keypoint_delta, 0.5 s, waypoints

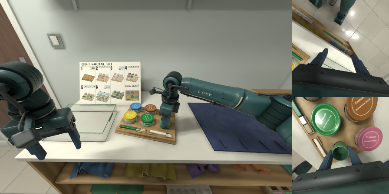R 95 341 372, -2 100 8, 40 -7 92, 47. L -246 275 181, -1 100 0, -93 -1 -37, 77. Base. Camera 399, 0 49 87, 100 0 0

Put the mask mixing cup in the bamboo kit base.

R497511510507498490502505478 L500500500 B500500500
